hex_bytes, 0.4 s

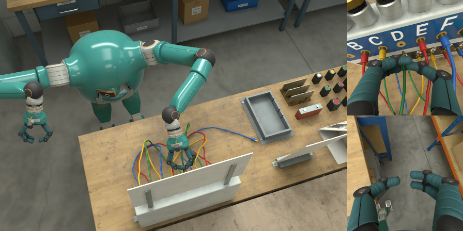R -571 1292 611, -13 82 -56, -98 -19 -4, 18, tips 0 -18 129, 12 17 131, -12 17 130. L 45 1321 503, 23 65 -72, -97 20 -12, 0, tips 0 11 130, 12 5 128, -12 -14 132. Base. Camera 2390, 0 87 50, 100 0 0

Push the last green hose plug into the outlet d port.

800800800800800800D9D8008008008008008008008008008157FC8238227E37D8FFF800800800800800800800800800800800800
